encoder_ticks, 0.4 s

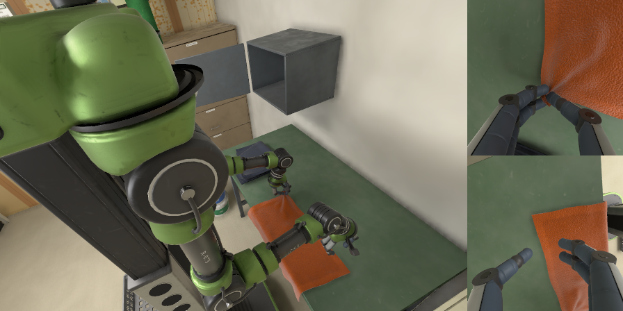R joints -7 -9 100 -14 -51 -158, 473 -194 133, 2 0 -100, -98 18 -2, 40, tips 0 -28 144, 12 29 146, -12 29 146. L joints -6 5 73 2 -100 6, 478 177 54, 31 0 -95, -95 0 -31, 0, tips 0 10 145, 12 -3 146, -12 -3 147. Torso joints 824. Base. Camera 110 -459 935, 18 76 -63, 91 -36 -18
1968,1942,3185,1887,1463,253,40,0,-28,144,12,29,146,-12,29,146,1977,2104,2883,2075,909,2116,0,0,10,145,12,-3,146,-12,-3,147,824,0,0,2048

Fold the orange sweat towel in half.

1927,1948,3159,1704,1410,566,44,0,-31,145,12,30,146,-12,30,146,1977,2104,2882,2075,909,2116,0,0,-15,131,12,16,136,-12,17,135,824,0,0,2048
